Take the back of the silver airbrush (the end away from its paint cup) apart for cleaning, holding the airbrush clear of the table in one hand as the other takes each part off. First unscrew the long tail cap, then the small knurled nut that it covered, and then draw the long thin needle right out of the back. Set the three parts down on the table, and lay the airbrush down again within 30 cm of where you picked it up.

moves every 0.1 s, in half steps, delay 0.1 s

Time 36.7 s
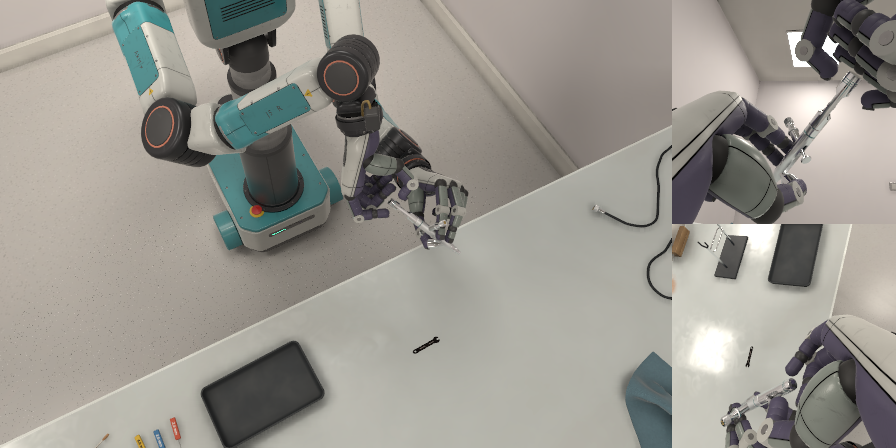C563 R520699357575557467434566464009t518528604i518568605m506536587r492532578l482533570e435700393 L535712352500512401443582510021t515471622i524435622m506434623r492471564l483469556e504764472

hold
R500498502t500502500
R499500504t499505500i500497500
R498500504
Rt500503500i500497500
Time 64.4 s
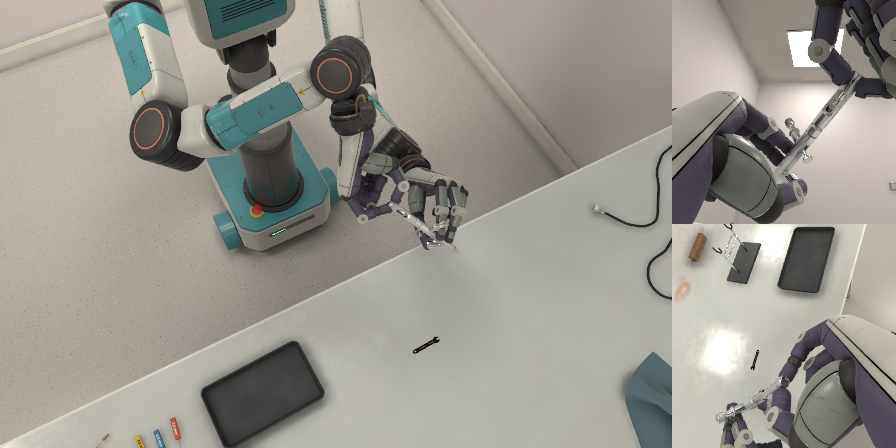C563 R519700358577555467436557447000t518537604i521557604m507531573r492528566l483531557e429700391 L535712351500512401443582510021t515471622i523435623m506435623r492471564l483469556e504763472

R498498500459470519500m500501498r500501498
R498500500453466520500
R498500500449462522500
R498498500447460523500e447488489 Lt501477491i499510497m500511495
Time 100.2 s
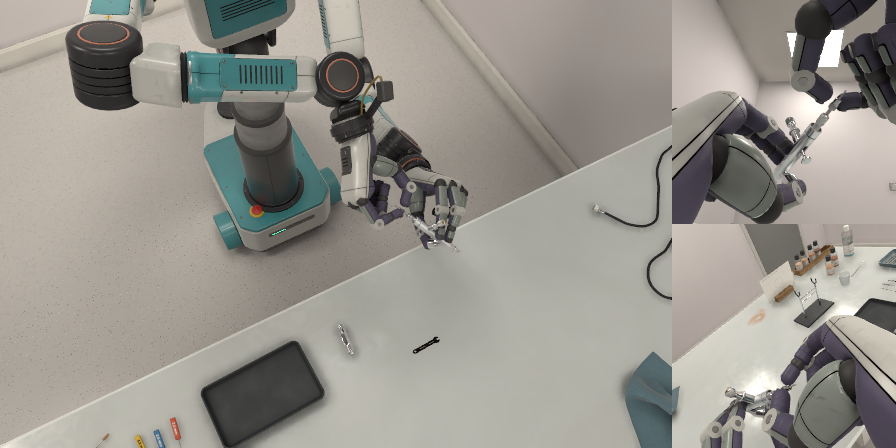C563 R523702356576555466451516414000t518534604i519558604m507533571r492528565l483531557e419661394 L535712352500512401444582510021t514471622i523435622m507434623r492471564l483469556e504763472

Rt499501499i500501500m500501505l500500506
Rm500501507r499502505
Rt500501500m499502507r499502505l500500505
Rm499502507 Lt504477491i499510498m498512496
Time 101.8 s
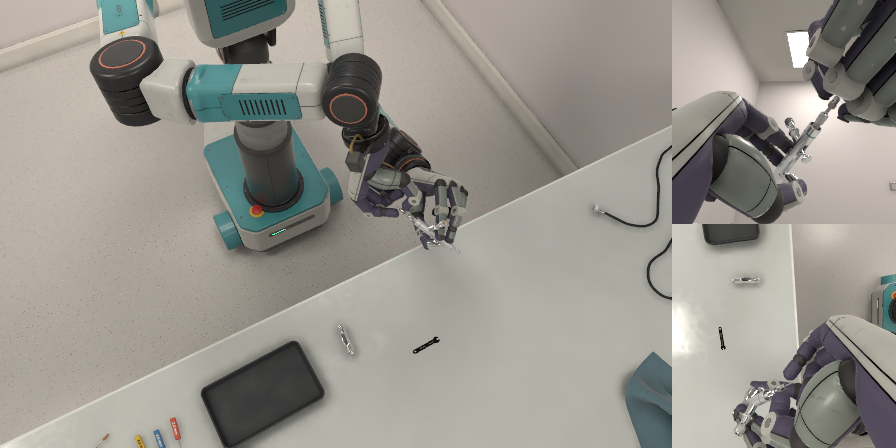C563 R523702357576555466446583515001t518533604i518563604m506536587r491531578l482532570e426670393 L535712352500512401444582510021t515471622i524435623m505434623r492471564l483469556e504763472

R500498500569550468500
R500498498569550468500
R500498498569550468500
R500498498571552469500
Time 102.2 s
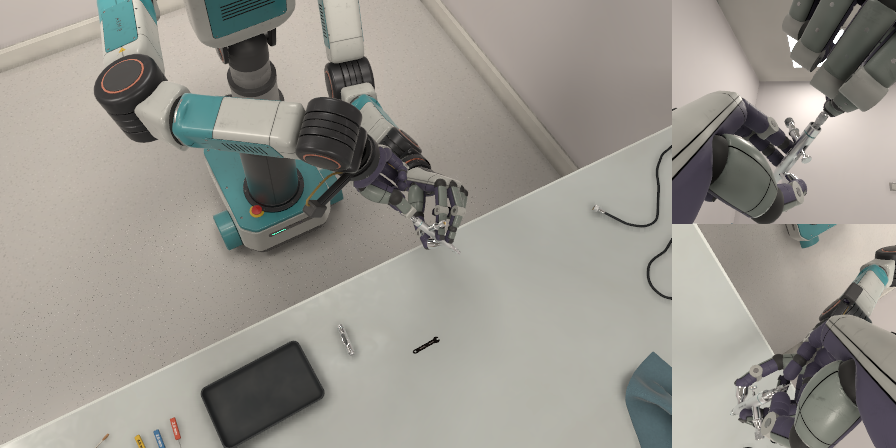C563 R523701357576555466483567572001t518533604i518563604m506536587r491531578l482532570e425677391 L535712352500512401444582510021t515471622i524435623m505434623r492471564l483469556e504763472

R498498500571552469500
R498498500569550468500
R498498500569550466500
R498498498569550466500
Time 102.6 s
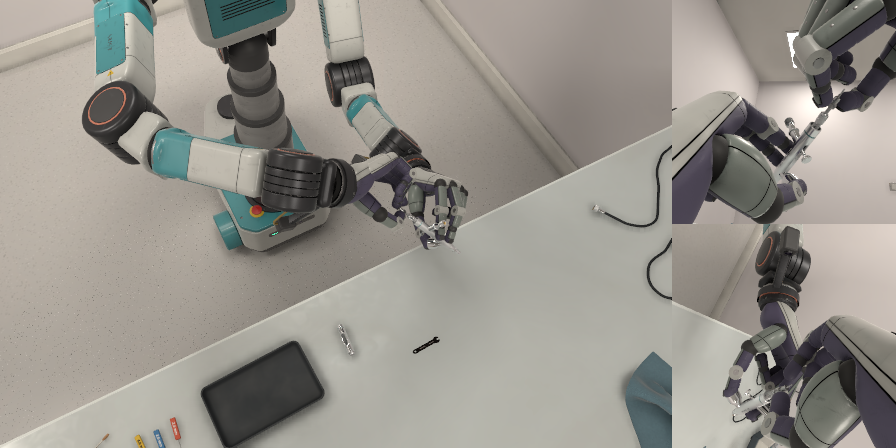C563 R523701356576556466528519594001t518533604i518563604m506536587r491531578l482532570e417689388 L535712352500512401444582510021t515471622i524435623m505434623r492471564l483469556e504763472

R498500498571550469500
R498500500571550469500
R498500500569552466500e439534504 Lt502477491m500511496
R498500500569552466500
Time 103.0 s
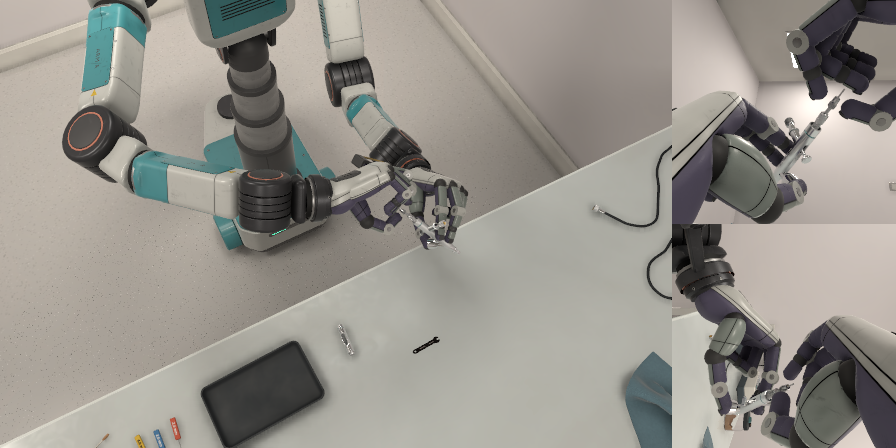C563 R523701355576556466560461570001t518533604i518563604m506536587r491531578l482532570e404701388 L535712352500512401444582510021t515471622i524435623m505434623r492471564l483469556e504763472

R500500502569550468500
R501498504564546470500
R500496502558542471500e482412498
R496496498556542473500
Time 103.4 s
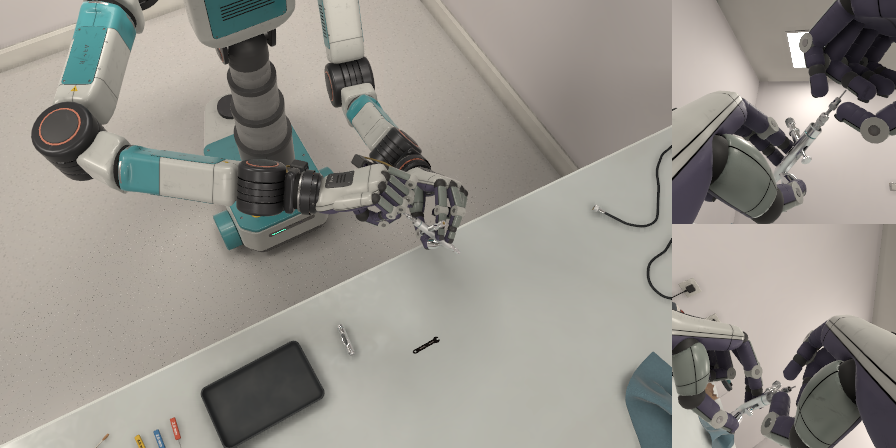C563 R523701356576556467562423514001t518533604i518563604m506536587r491531578l482532570e394696388 L535712352500512401444582510021t514471622i524435623m506434623r492471564l483469556e504763472

R497500496562548472500e514454500
R498502498568552470500
R498504502570552471500
R500500502570552471500e539498497
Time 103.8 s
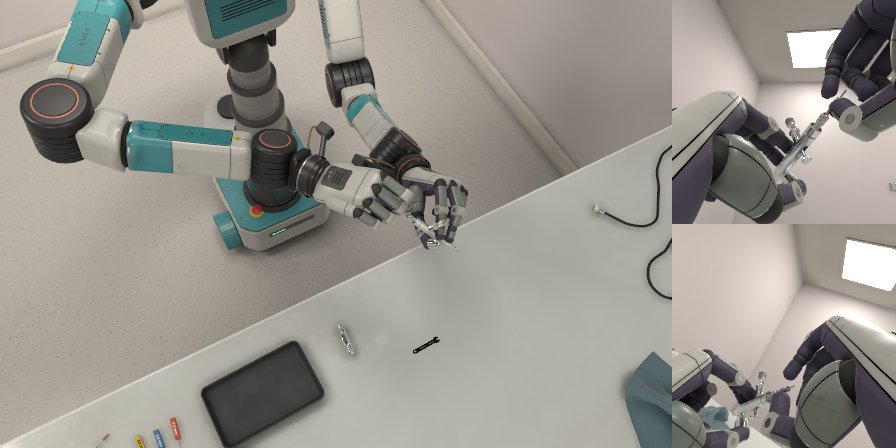C563 R523701355577555466539419456001t518533604i518563604m506536587r491531578l482532570e395685388 L535712352500512401444582510021t514471622i524435623m506434623r492471564l483469556e504763472

R502500502571552469500
R501498504569552468500e553504499
R501500504571552469500 Le502502500
R502496502571552469500
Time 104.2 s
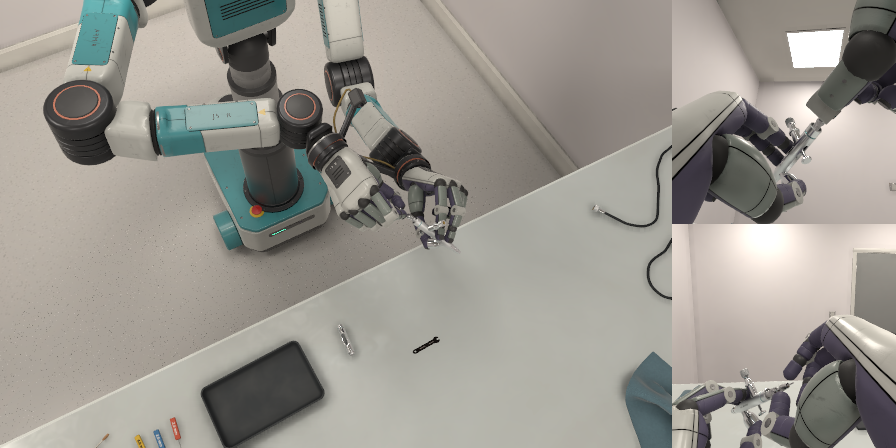C563 R522702356576555466496453412001t518533604i518563604m506536587r491531578l482532570e405685387 L535712352500512401444582510021t514471622i524435623m506434623r492471564l483469556e503763472

R504500502571552469500e560508504
R504496502571552469500
R501498504571552469500
R501498504568550470500
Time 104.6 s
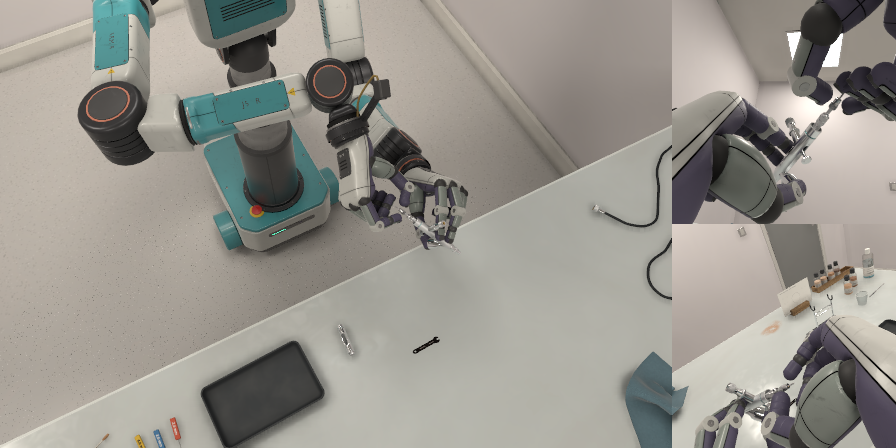C563 R522702356576555466454510412001t518533604i518563604m506536587r491531578l482532570e418687388 L535712352500512401444582510021t514471622i524435623m506434623r492471564l483469556e504764472

R502500502562544474500e543504509
R502498502553538477500
R500496502543532479500
R500500502532524486500
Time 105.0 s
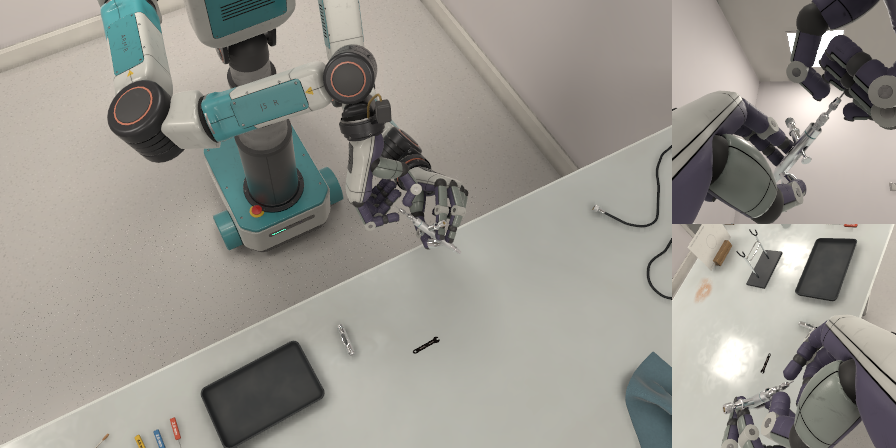C563 R523702357576555466436557448001t518533604i518563604m506536587r491531578l482532570e427689390 L535712352500512401444582510021t514471622i524435623m506434623r492471564l483469556e504763472

R500500500515512494500
hold
hold
Rt500503500i500498500
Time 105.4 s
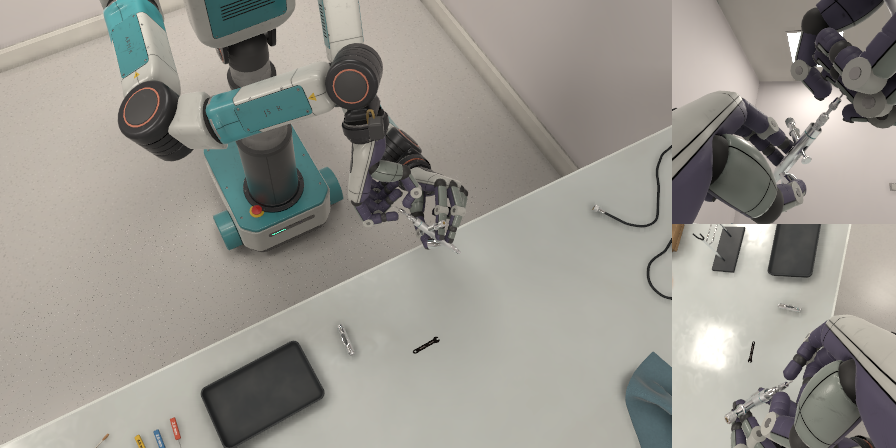C563 R523702357576555466435567465001t518533604i518563604m506536587r491531578l482532570e430690391 L535712352500512401444582510021t514471622i524435623m506434623r492471564l483469556e504763472

R500500500t500505500i501496500 Lt503477491i498511497
Ri501496499
R498500500i501495499
Ri500495499
Rt500501500i500496499
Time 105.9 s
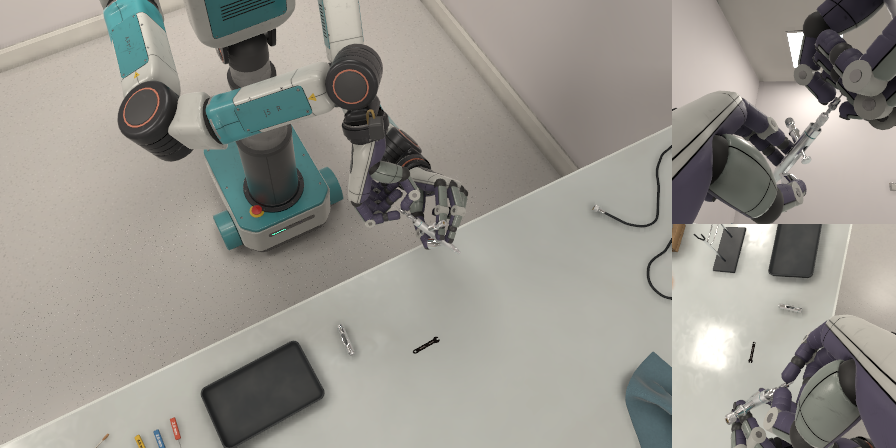C563 R523702356576555466435567464000t518538604i519558604m506536587r491531578l482532570e430690391 L535712352500512401444582510021t514471622i523435623m506434623r492471564l483469556e504763472

Rt500500499i500499500
Rt501502497i501497497m500499499r500499498l501500499
Rt501507495i502493495m500498496r500499496l501499496
Rt501509494i502491493l502499496
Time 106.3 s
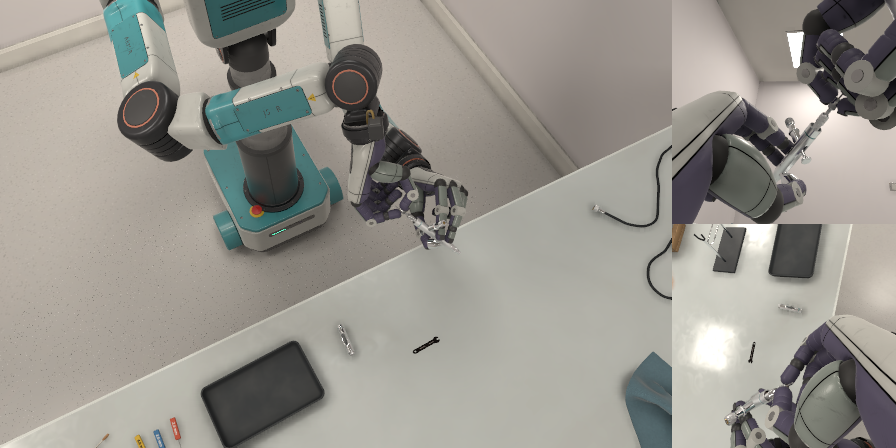C563 R523702356576555466435567464000t518538603i520555603m506536586r492531578l482532570e430690391 L535712352500512401444582510021t514471622i523435623m506434623r492471564l483469556e504763472

Ri501492495m500498496r500499496l502499496
Rt501511494i501491495m500498496r500499496l502500496
Rm501499496r500499496l501499496
Rt502511494m501499496r500499496l501499496
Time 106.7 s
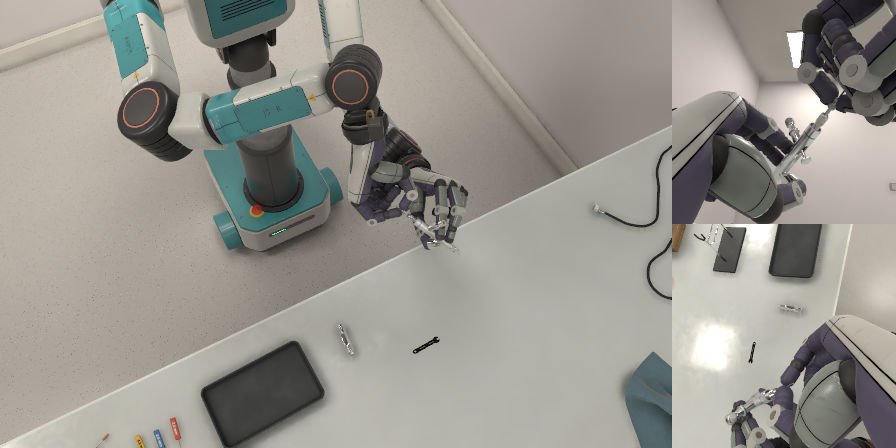C563 R523702356576555466435567464000t517539603i520553602m506533581r492530573l484531564e430690391 L535712352500512401444582510021t514471622i523435623m506434623r492471564l483469556e504763472

R500498500500498500500m500499496r500499496l501499496
R500498500491492505500m500499496r500499496
R500500500481486510500t502511493m500499496r500499496
R500500502472482511500m500499496r500499496l500501499
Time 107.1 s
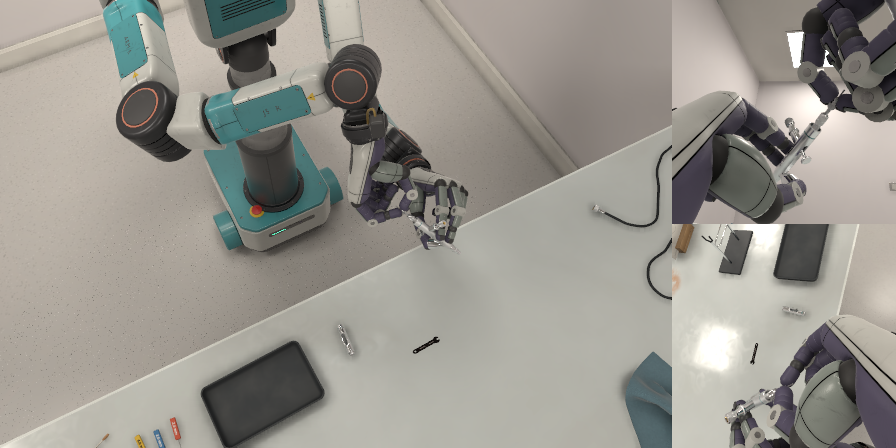C563 R523702356576556467435564458000t517539604i520553602m507532576r492529569l484530559e429690391 L535712352500512401444582510021t514471622i523435623m506434623r492471564l483469556e504763472

R498500500466476514500
R498500500459470519500m500500497r500500497l500501499e473490493
R498500500455468521500
R498500500451464522500
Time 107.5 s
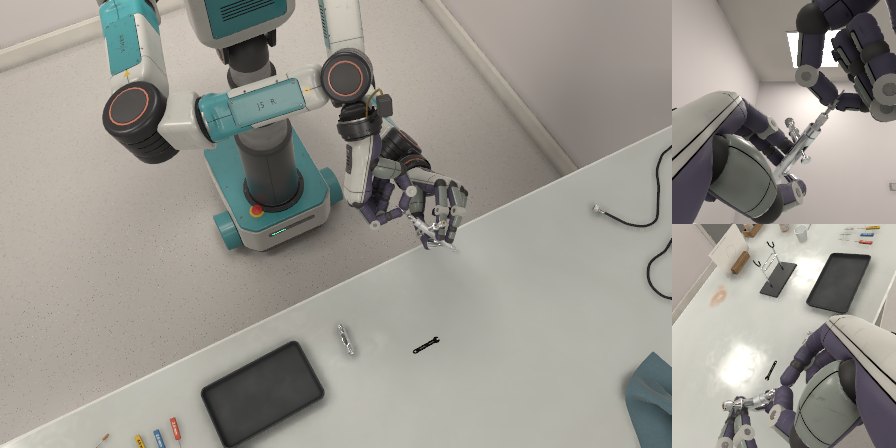C563 R523702356576555466440540431000t517539604i520553602m507532572r492528566l483531557e425689389 L535712352500512401444582510021t514471622i523435623m506434623r492471564l483469556e504764472

R498498498444460525500m500501498r500501497
R498498498440456527500e454488494
R500498500438454526500
R498498500438454526500
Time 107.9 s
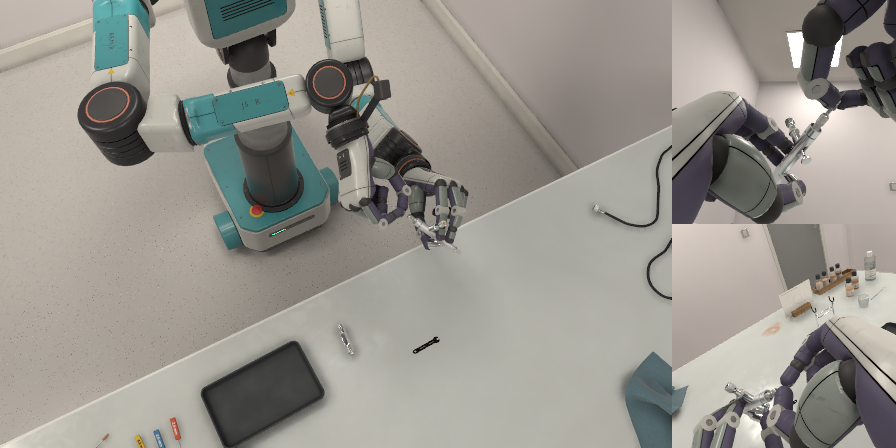C563 R522702356576556466464494407000t517539604i520553602m507533570r492529564l483531557e416687388 L535712352500512401444582510021t514471622i523435623m506434623r492471564l483469556e504763472

R498500498438456528500e448492497
R500498498436454528500
R500498500436454526500
R500498500438454526500e455494502
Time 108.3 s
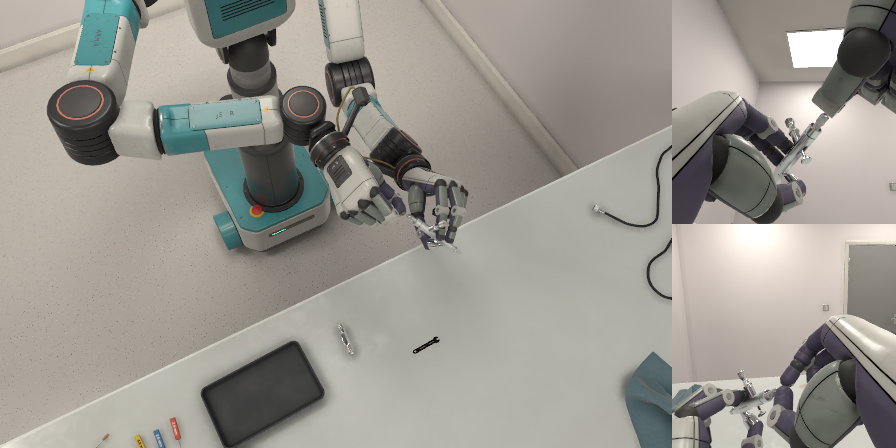C563 R522702355576556466503445416000t517539604i520553602m507533570r492529564l483531557e405685387 L535712352500512401444582510021t514471622i523435623m506434623r492471564l483469556e504763472

R500496500438454526500
R502494500438454526500
R502496500438454526500
R502496500436452528500
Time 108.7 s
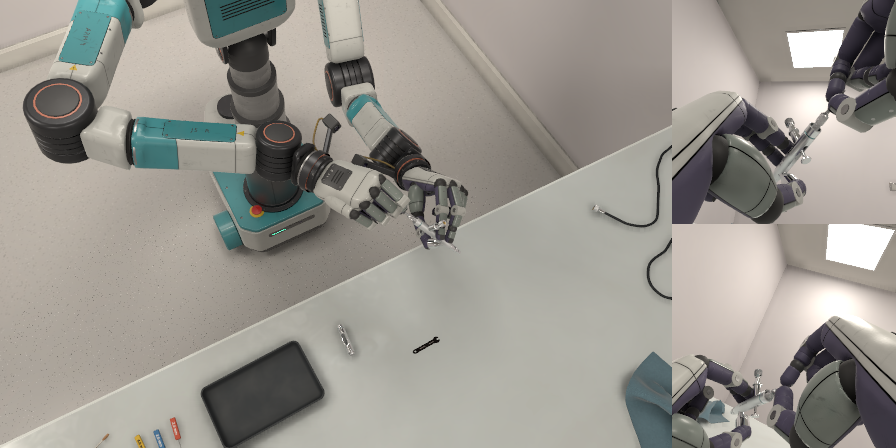C563 R522701355576555466541419459000t517539604i520553602m507533570r492529564l483531557e396685388 L535712352500512401444582510021t514471622i523435623m506434623r492471564l483469556e504763472

R502496502436452528500
R502498502440454527500
R502500500440456527500
R500500500438456526500
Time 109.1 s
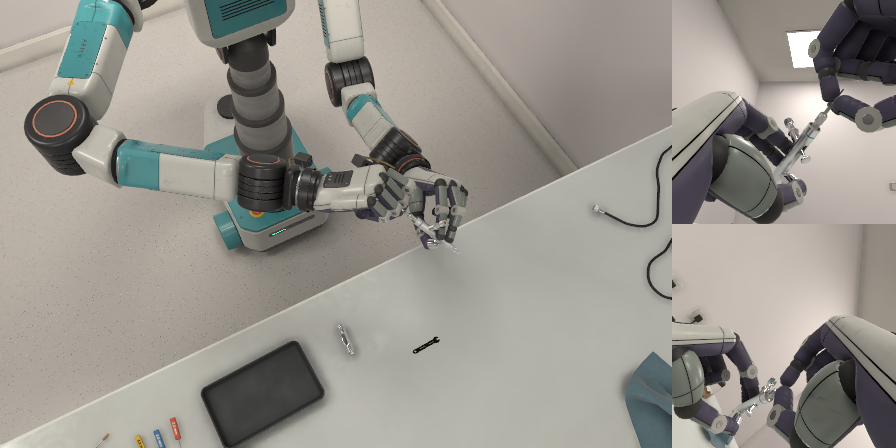C563 R523701355576555466563424517000t517539604i520553602m507533570r492529564l483531557e393694388 L535712352500512401444582510021t514471622i523435623m506434623r492471564l483469556e504763472

R500500502438454526500
R501498504438454528500t503512492i502492495
R503496506438454528500
R503496506438452528500
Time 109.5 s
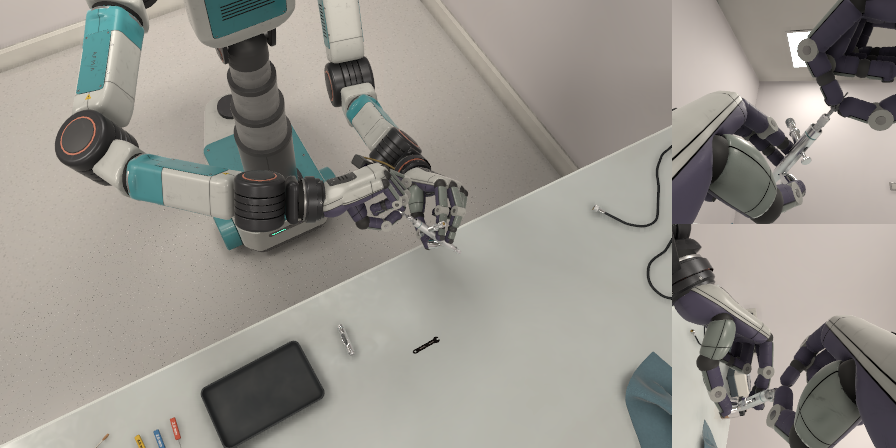C563 R523701355576555465561459568000t518539604i520553602m507533570r492529564l483531557e402703388 L535712351500512401444582510021t514471622i523435623m506434623r492471564l483469556e504763472

R503498504438452530500
R501498504436454530500
R501498506436454528500
R501498506438454528500
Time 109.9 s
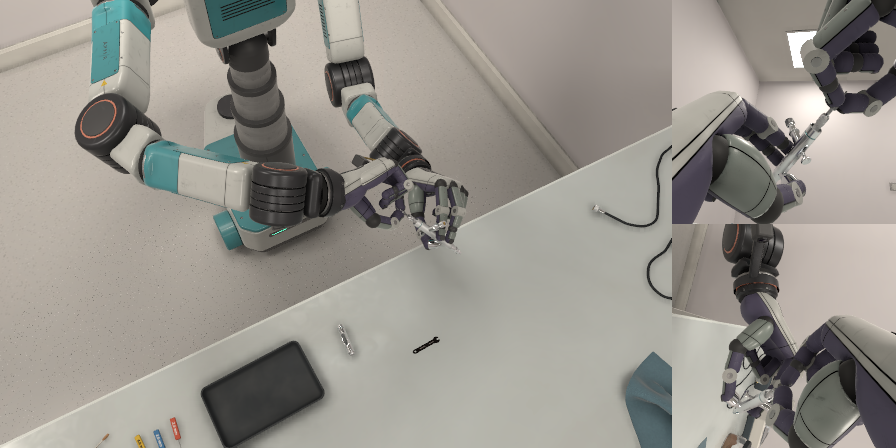C563 R523701355577555466534511593000t518539604i520553602m507533570r492529564l483531557e413693388 L535712351500512401444582510021t514471622i523435623m506434623r492471564l483469556e504763472

R499498506438454530500
R501500504436454530500
R504500502436454530500
R502500502438454528500
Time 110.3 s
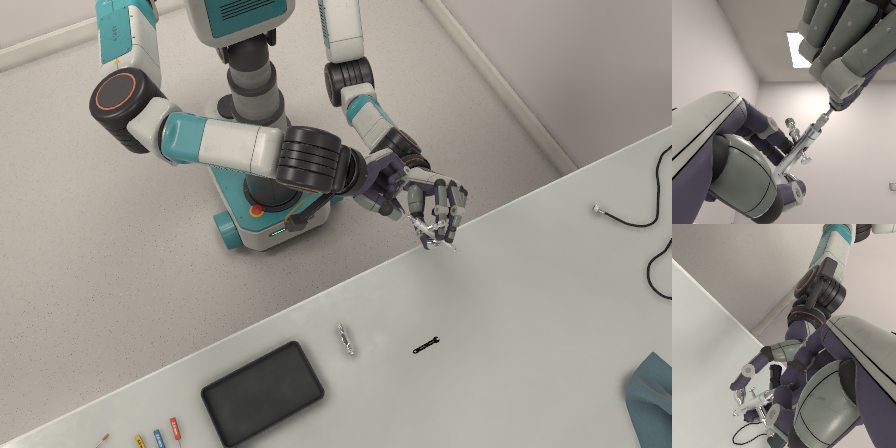C563 R523701356577555466494558581000t518539604i520553602m507533570r492529564l483531557e423682390 L535712352500512401444582510021t514471622i523435623m506434623r492471564l483469556e504763472

R499500504438456528500
R498500502436456528500
R498500502436454528500
R498500502438454528500
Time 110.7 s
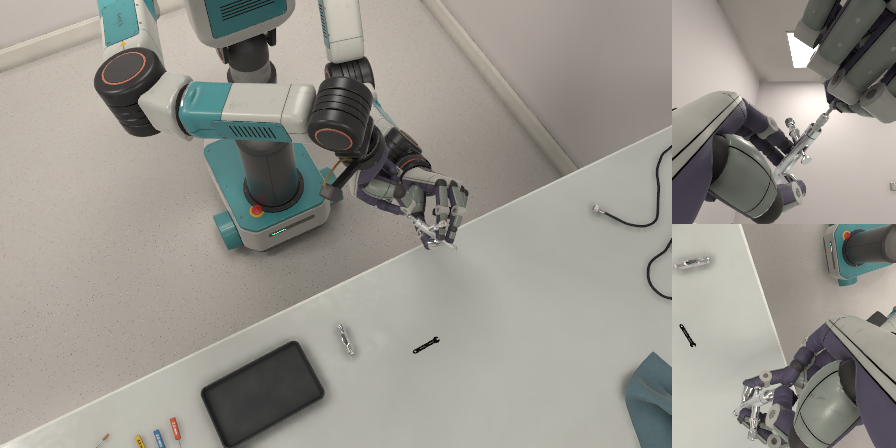C563 R523702356577555466456583536000t518539604i520553602m507533570r492529564l483531557e427674392 L535712352500512401444582510021t514471622i523435623m506434623r492471564l483469556e504763472

R498500502438456528500 L498498500
R498500500436456528500
R498500500438456528500e485470506
R498500500438456528500
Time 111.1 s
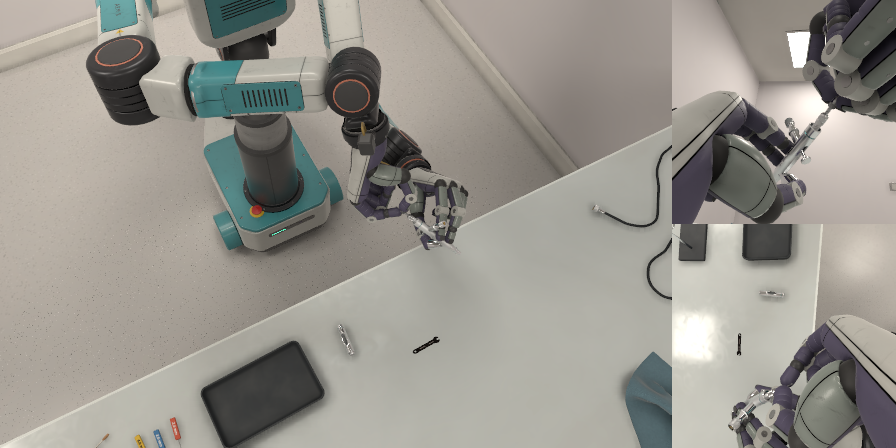C563 R523702356576555466437573476000t518539604i520553602m507533570r492529564l483531557e425668393 L535712351500512401444582510021t514471622i523435623m506434623r492471564l483469556e504763472

R498500500438456528500
R498500500442458527500
R498500500449462524500
R498500500457468519500
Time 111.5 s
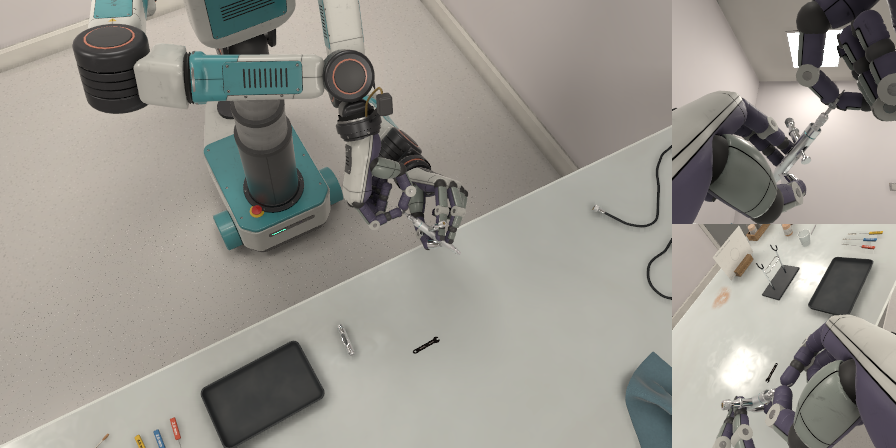C563 R522702356576556466441537428000t518539604i520553602m507533570r492529564l483531557e421663393 L535712351500512401444582510021t514471622i523435623m506434623r492471564l483469556e504763472

R500500500466476514500
R500496502481486508500
R500498502494496503500 L500498502
R498500498 L498500498
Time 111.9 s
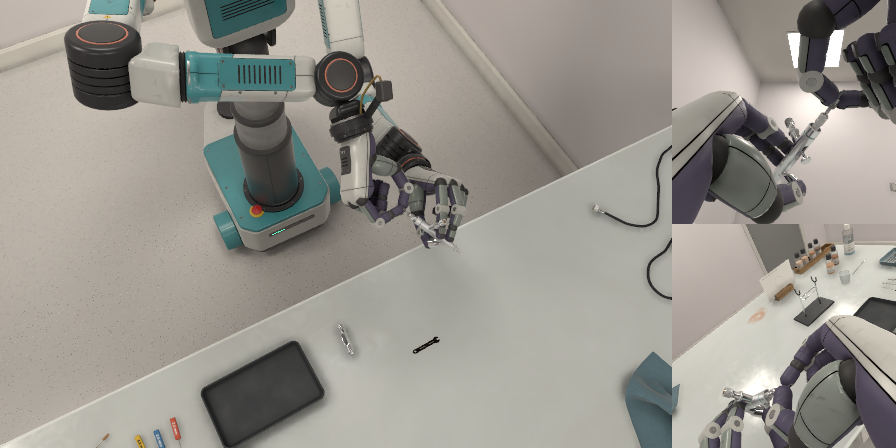C563 R522702356576556467451516414000t518539604i520553602m507533570r492529564l483531557e418662393 L535712352500512401444582510021t514471622i523435623m506434623r492471564l483469556e504763472

hold
Rt501510494i501494497
Rt500504498i500498499r500500499
R500500500t500499500i500501500r500500501l500500501
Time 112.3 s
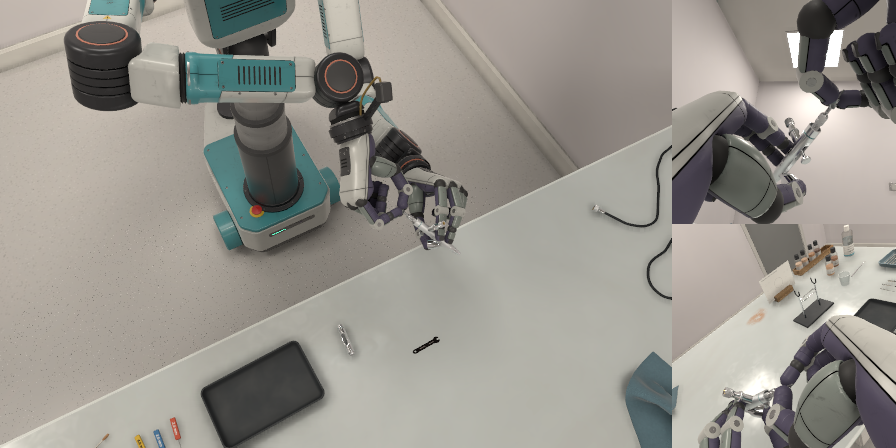C563 R522702356576556466451516414000t518539604i520553603m507533570r492529564l483531557e418661393 L535712351500512401444582510021t514471622i523435623m506434623r492471564l483469556e504763472

Rr499500500l499500500
R502498502t501499500r500500499l501500500 Lt504477492
Rt500498500i500501500r500500499l501500500
Rt500497500i499502501
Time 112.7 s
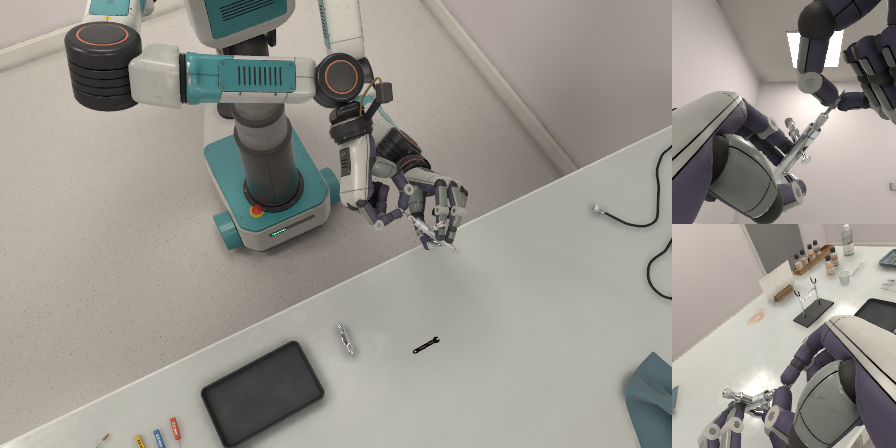C563 R522702356576556467451516414000t518538604i520555603m507533570r492529565l483531556e419662393 L535712352500512401444582510021t515471622i523435623m506434623r492471564l483469556e504763472

Rt500493501i499508501m500500503r500500503l500500502
Ri499507501m500499507l500500505
Rt499498500i499505501m500502508r499502509l499501510
Rt500502500m500501506l499500506 L500498502
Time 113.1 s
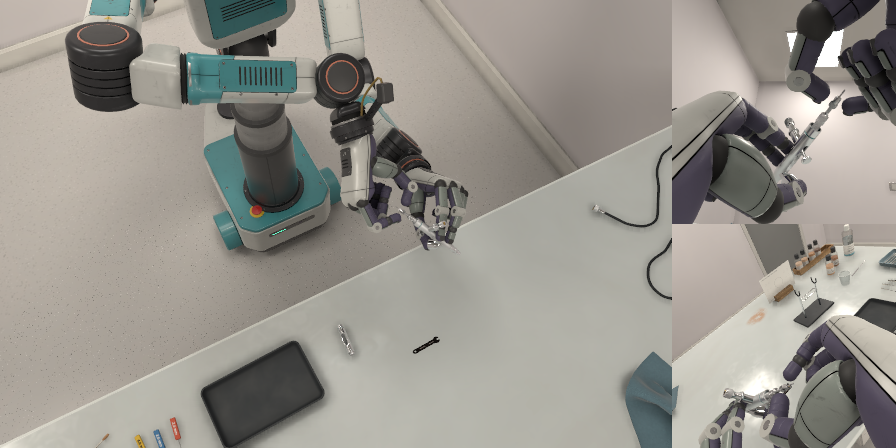C563 R522702356576556466451516415001t518531604i518562604m507532575r492529568l483531560e419661393 L535712351500512401444582510021t515471622i523435623m506434623r492471564l483469556e504763472

R498498502m499503510r499501505
Rr500501503l500500505 L502498500
R502500500m499503506r500501504l500502506
R502500502502502498500 L500498502
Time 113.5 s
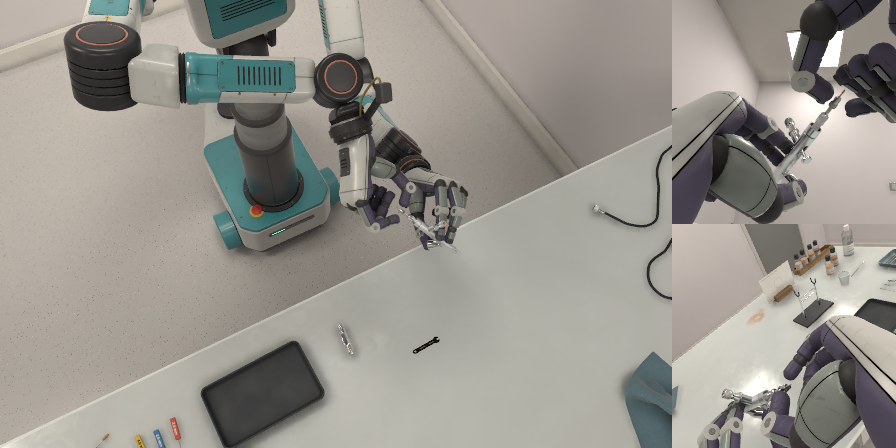C563 R522702356576556467451516414001t518533604i518563605m506535585r492531575l482531567e418662394 L535712351500512401444582510021t515471622i523435623m506434623r492471564l483469556e504763472

R500498502513510494500m500501502l500501502
R500498502528520487500m500500501l500500501
R500498502543530481500
R498498502553540477500
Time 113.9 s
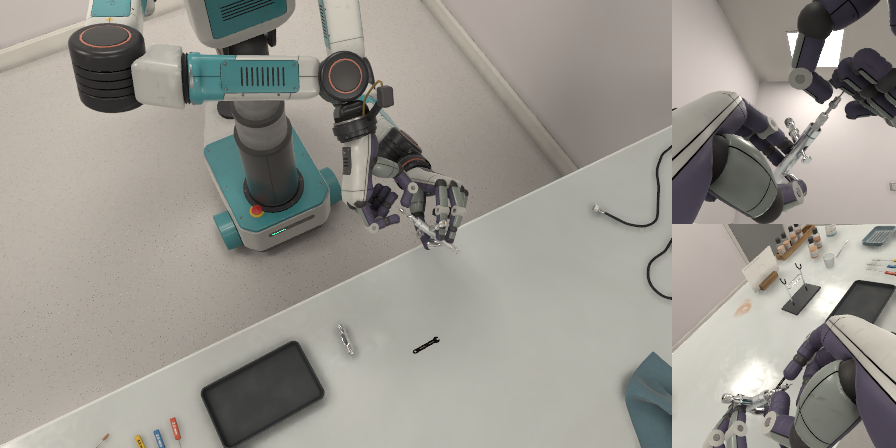C563 R522702356576555467443532424001t518534604i518563605m506536587r492531578l482532570e420662393 L535712352500512401444582510021t515471622i523435623m506434623r492471564l483469556e504763472

R500500502562546474500
R502498502566548470500
R502498502569550468500
R502498502571550469500
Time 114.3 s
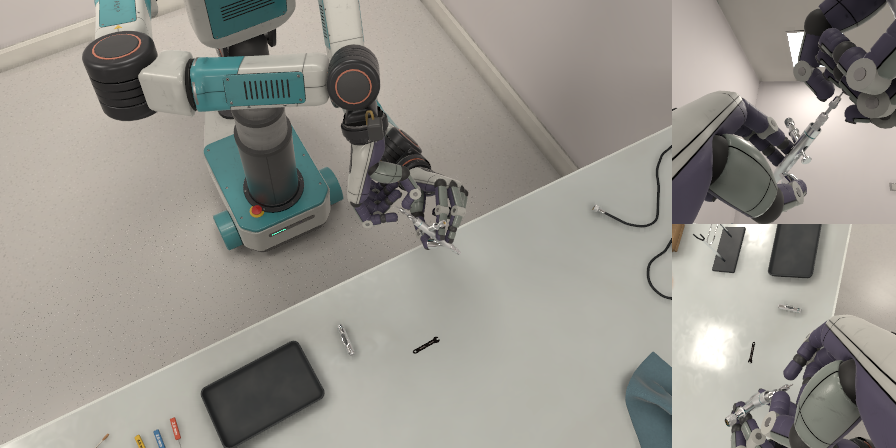C563 R523702356576555466436572472001t518534604i518563605m506536587r492531578l482532570e424666393 L535712352500512401444582510021t515471622i523435623m506434623r492471564l483469556e504763472

R500498502571550469500
R500496502571550469500
R502496500569550468500
R502498500569550468500
